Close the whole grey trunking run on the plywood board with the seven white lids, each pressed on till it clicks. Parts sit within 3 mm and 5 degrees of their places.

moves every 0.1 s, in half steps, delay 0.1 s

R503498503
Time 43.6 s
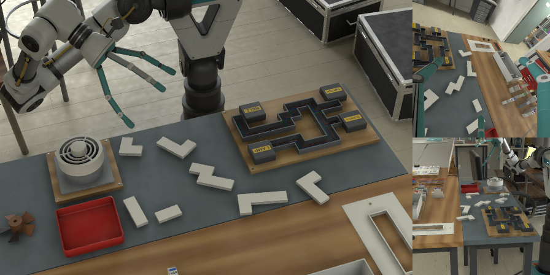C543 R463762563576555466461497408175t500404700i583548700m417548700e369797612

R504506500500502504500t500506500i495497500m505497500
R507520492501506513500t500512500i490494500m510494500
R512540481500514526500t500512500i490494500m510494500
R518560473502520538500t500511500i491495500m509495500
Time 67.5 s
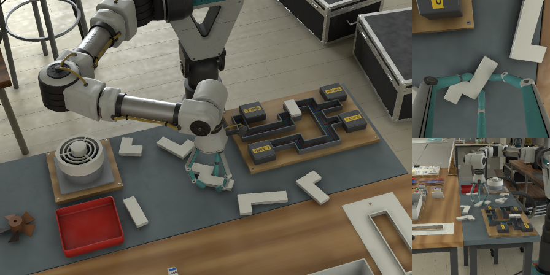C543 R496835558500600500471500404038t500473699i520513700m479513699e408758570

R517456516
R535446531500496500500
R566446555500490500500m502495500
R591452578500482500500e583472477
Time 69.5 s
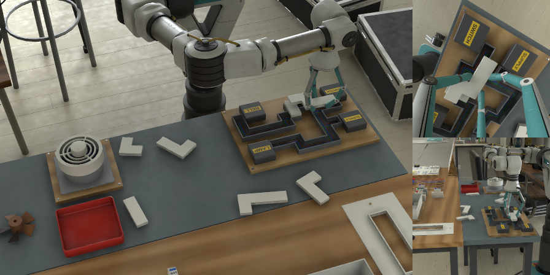C543 R574822622499600500528500404038t500472699i520512699m479513700e495749578

R525512523
hold
R502502505499500497500
hold
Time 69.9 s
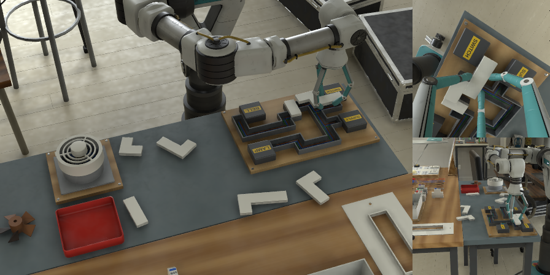C543 R579824625500600500531500405038t500472699i520512699m479513700e501751582

R499498502
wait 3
R497498501
hold
hold
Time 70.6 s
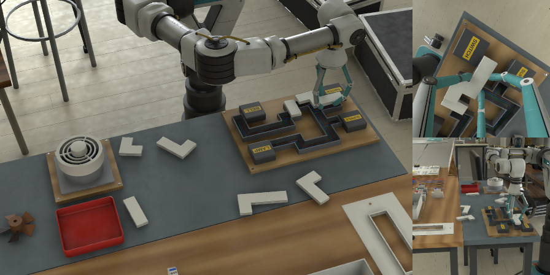C543 R579824625501600500531500405038t500472699i520512699m479513700e501751582

hold
hold
R499506502501502503500
R500514500500502504500
R499518502
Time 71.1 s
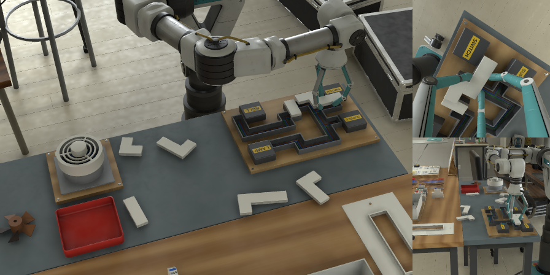C543 R578825625500600500531500405038t500472699i520512699m479513700e501751582

R497516501
R497512501
R497508501
R499504502
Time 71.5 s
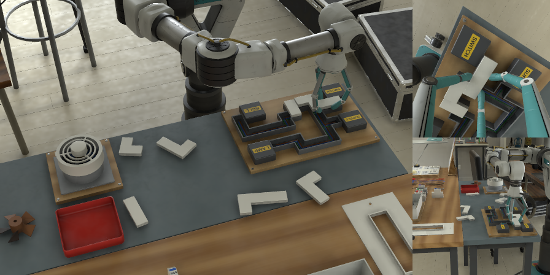C543 R578828625499600500530501405038t500472699i520512699m479512700e501752582

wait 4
R499500502
hold
hold
Rt500504499i499497499m501497499
Rt500499500i500500501m500500501
Ri501500500m499501500
Rt500499500i501501500m498501500
Rt500498500i502501500m497501500
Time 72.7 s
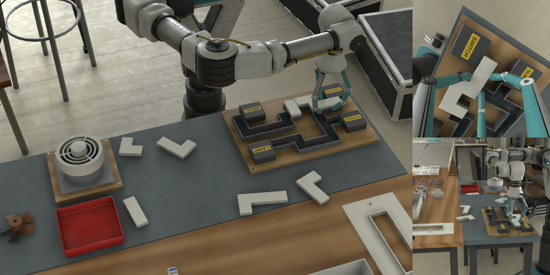C543 R578828625499600500530501405040t500471699i521513700m478513700e501753582

R501500503t500497500i503501500m497501500
Rt500496500i504501500m497501500
Rt500499500i505502500m496502500
hold
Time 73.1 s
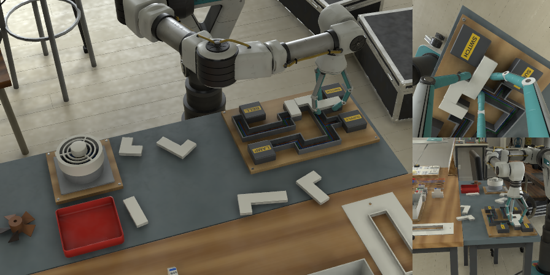C543 R578829625499600500530501405048t500467699i525514699m475515700e501753582

hold
R499488502
R499472502
R491464505496500488500t500505500i495497500m505497500
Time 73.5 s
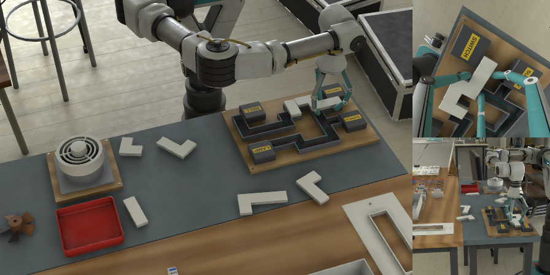C543 R578828625499600500530501405051t500468699i527516699m472516700e501752582

R477470508492502467500t500511500i490494500m510494500
R463482511488502445500t500504499i495497499m506496498
R455490514486500434500t500515496i481489494m519489494
R452496517487498430500t500503500i498499500m502499500
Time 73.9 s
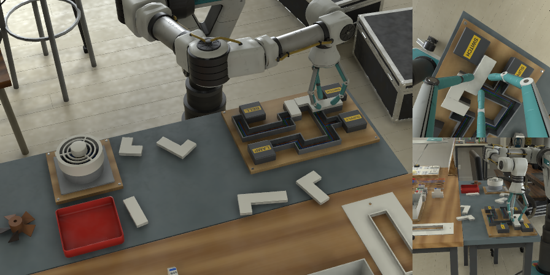C543 R576824625518598495529490405033t500475699i519511699m481511699e489748575

R454504518487498430500t500507499i492495498m508495498
R463510517491498442500t500516495i481489492m519489492
R477514514495500464500t500498501i504503502m496503502
R492524510498500484500
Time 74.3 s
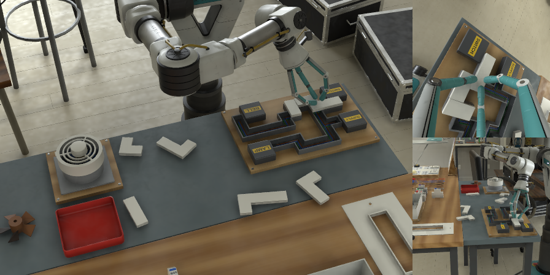C543 R571824627553584488522473406000t500491695i504501694m495501694e476750569

R500536506t500489504
R500540504
R502538501t500491503m493502502
Rt500487505i501500500m491499503
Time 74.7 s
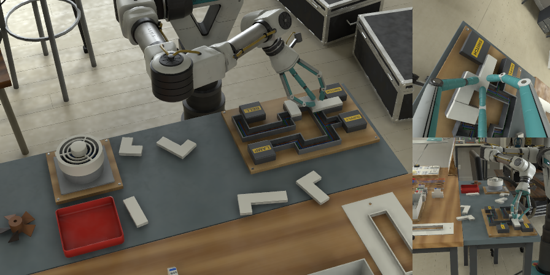C543 R571825629558581488521471406018t500489696i517510699m489511697e475752568

Rt500484506m489498504
Rt500481507m488498504
Rt500479507m486498504
R504528495t500477508m485497505
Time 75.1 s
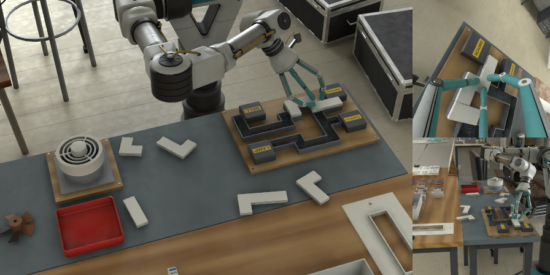C543 R570826629558581488521471406018t500490695i518510700m490512697e475753568

R504506495t500475508m483497505
R498484495t500472507i502501500m479498505
R470468490500506504500t500466505i507504500m473503504
R432460486502510505500t500465502i509505500m471508502
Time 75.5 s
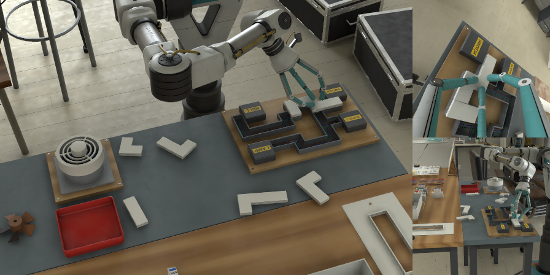C543 R570824627557581488521471406024t500483699i518511700m485508699e475751568

R393464476502518505500t500478500m484507500
R369468466504526506500t500501499m505503498
R358476462507532516500t500516499m512501498
R357482459511536526500t500517499m511500499
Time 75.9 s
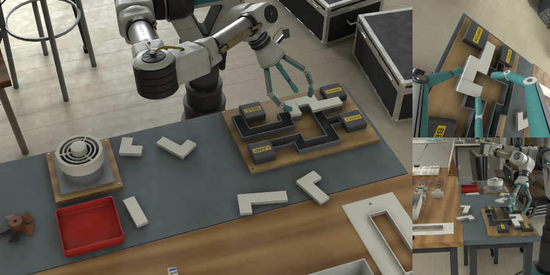C543 R556819624554583485513474404069t500451701i527516700m462516701e463747566

R357484459515536536500t500511499
R359488458520538541500e388476500
R359490458522538541500e380486503
R359494458523538539500
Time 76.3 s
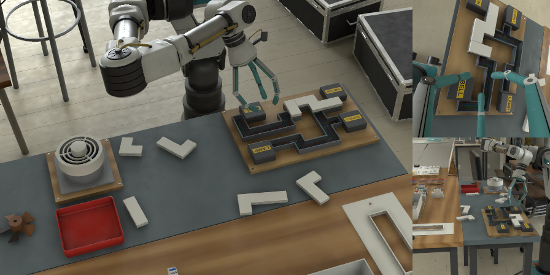C543 R527817616533593483494484401050t500468700i527516700m472516700e440742565

R358496458522538537500
R358498458521538532500
R356502457521540528500
R356504457520540525500e333526551
